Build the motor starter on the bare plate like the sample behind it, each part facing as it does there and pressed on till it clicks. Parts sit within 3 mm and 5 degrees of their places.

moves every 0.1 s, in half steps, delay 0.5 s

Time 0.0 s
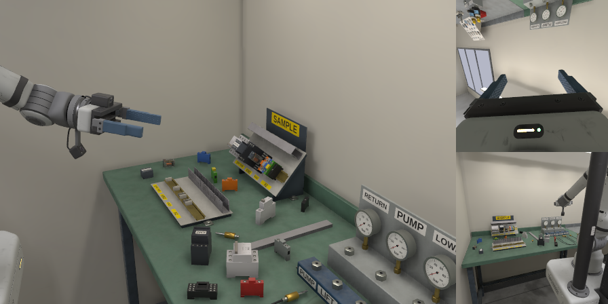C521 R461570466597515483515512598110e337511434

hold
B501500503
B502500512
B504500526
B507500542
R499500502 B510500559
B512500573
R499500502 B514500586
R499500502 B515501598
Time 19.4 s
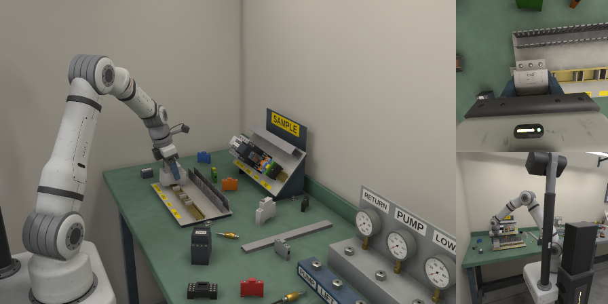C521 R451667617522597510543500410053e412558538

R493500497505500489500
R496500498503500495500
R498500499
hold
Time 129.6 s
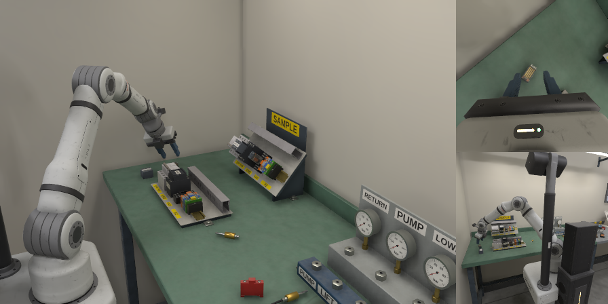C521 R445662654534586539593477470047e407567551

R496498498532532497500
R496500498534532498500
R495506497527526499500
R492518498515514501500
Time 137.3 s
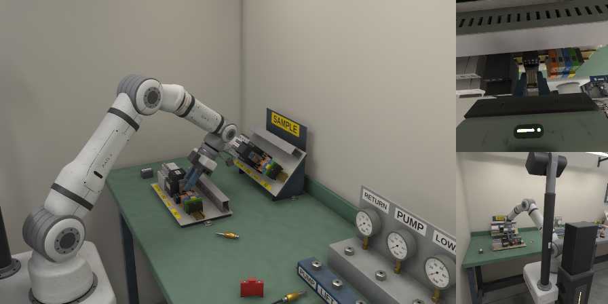C521 R462663584443577472543500410020e441572540

R489530495
R492520498
R496508500
R497502501
R500496500
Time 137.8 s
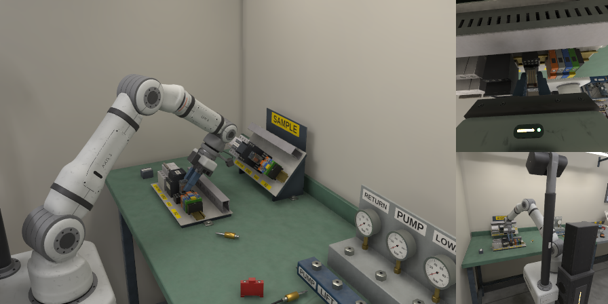C521 R462664584443577473543500410020e442572540

R500494500
hold
hold
R500494500500500500510
R500494500500500500508
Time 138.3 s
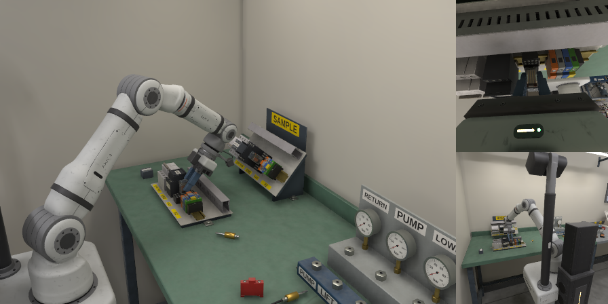C521 R462664584443577472543500410020e441572539

hold
hold
R502492501
R507478503
R509452509
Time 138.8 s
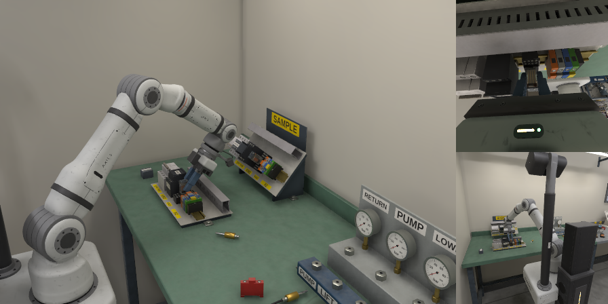C521 R462663584443578473543500410028e441571539

R509422513501500498500
R493416525509500485532
R470436539523502465500
R456460552534504452500
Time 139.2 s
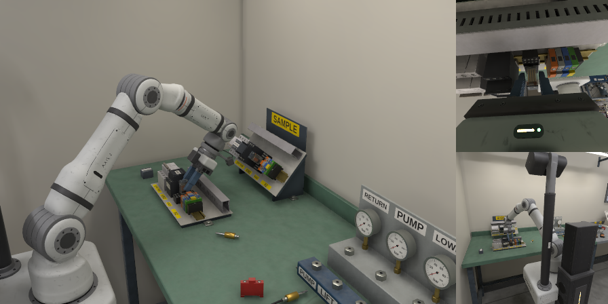C521 R462662584443577472543500410028e441571539

R457476553540504448500
R461486555542504449500
R458488556544504450500
R448490564546504455500
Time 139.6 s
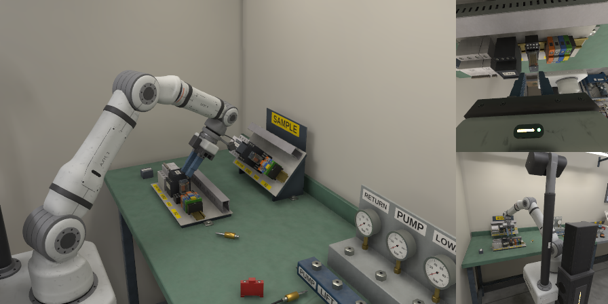C521 R463647589449583476543501410028e433563534

R438492575546504460500
R426500582535502472500
R414508583
R412522582498500499500
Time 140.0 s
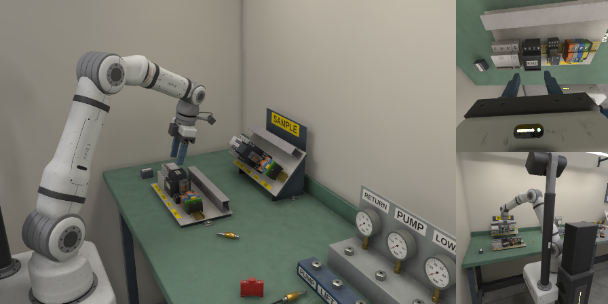C521 R454643600483598503542510410059e415551522

R416534580484500501500
R426548573476502495500
R438560566476504486500
R458568556483504481500
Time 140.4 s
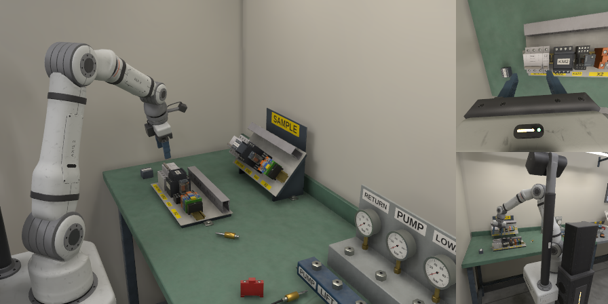C521 R439642615508595530545523414060e405548519

R479568541492502481500
R495558524496500485500
R503542512
R505526504
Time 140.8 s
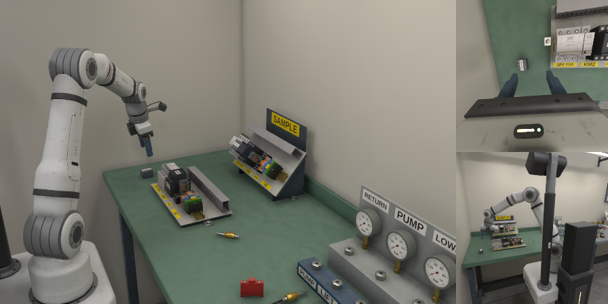C521 R423650631511598518544511411060e402557539

R504512502
hold
hold
hold
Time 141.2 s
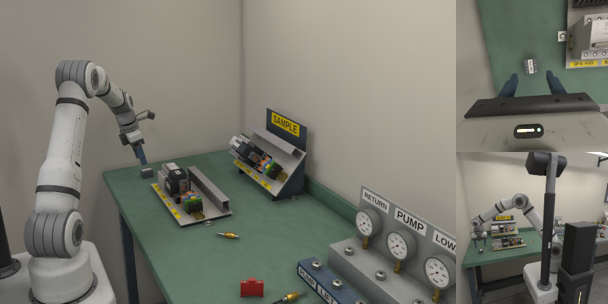C521 R419663639523597511544499410060e399565550

R504508500501498498500
R509520504
R511532505500498500500
R513538506
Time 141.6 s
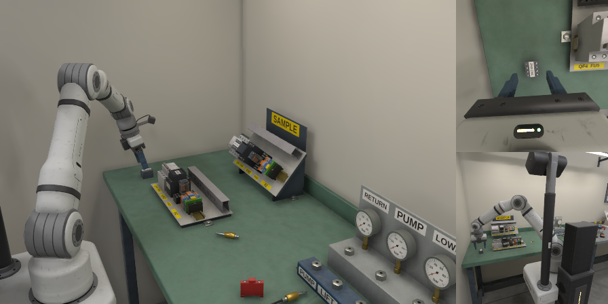C521 R419666639523597511544500410060e399565550

R509534504
R507526503500500500461
R504514502
R502508501
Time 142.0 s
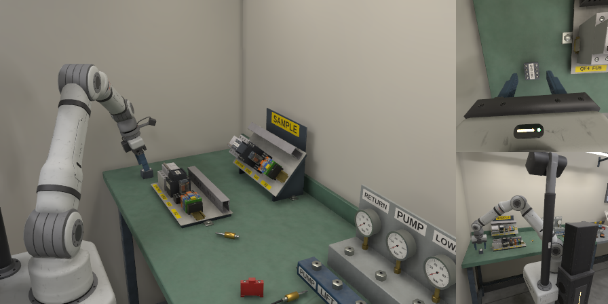C521 R421669640523597512545500411060e400567552

hold
hold
hold
hold
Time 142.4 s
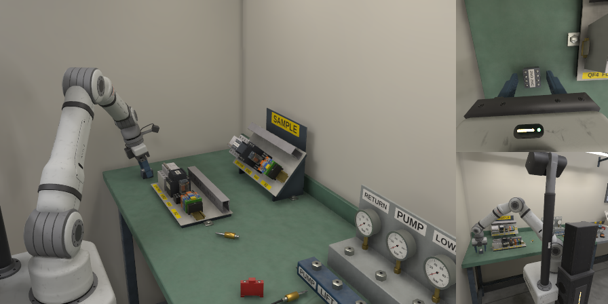C521 R423675641523597511545500411059e401569555

hold
R501478498500496500500
R502452496501490503500
R506420492502474505500
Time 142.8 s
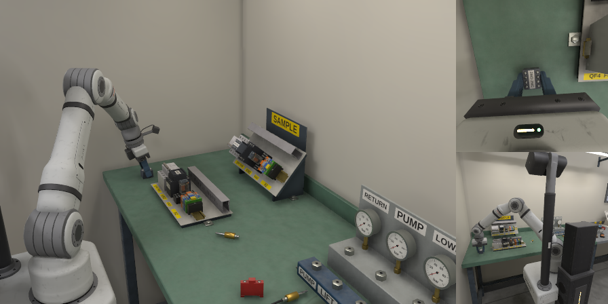C521 R423675641523597511545500411033e401570555

R512400484503456508500
R519396474506442505500
R528404464510436502500
R537418454506434496500
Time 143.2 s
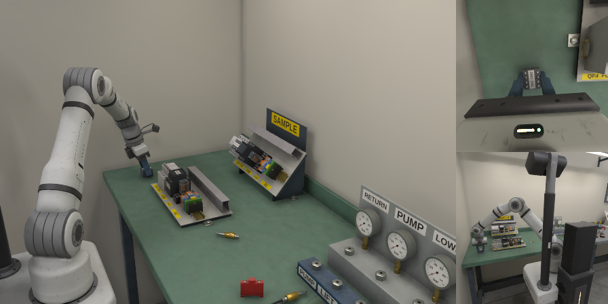C521 R423671641522597512548500412033e401567553

R547430447502434490500
R551444438497432488500
R555458431490432489500
R557472425485434495500
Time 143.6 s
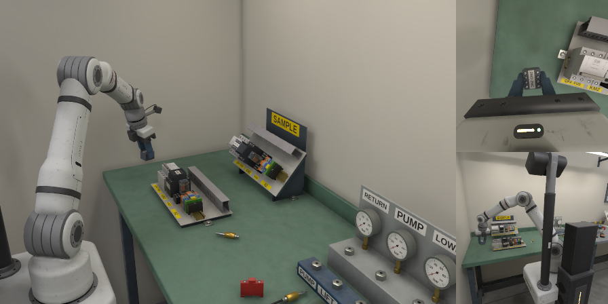C521 R426651636511597523577506436033e404557538

R559484422481434502500
R561498418480436510500
R559510417482440516500
R552524427487448518500
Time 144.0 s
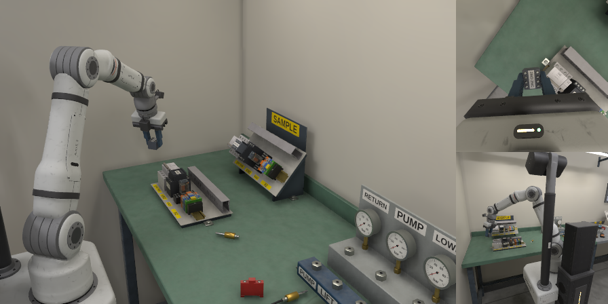C521 R437638623505596526598500480033e406550524

R543534441492460516500
R529536463496478509500
R515530483
R503518493
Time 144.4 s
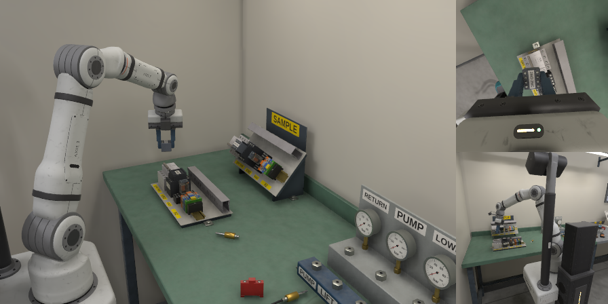C521 R449637606489599513597507525033e413549520

hold
R500502500
hold
R500500500
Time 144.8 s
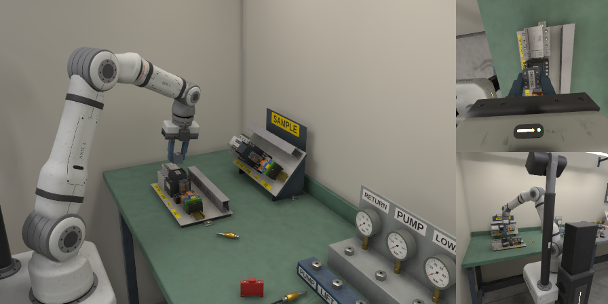C521 R456644597480598507590516542033e419551522

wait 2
R499502502
R500506504
R500512504
R500518500
R498522499
R500522500
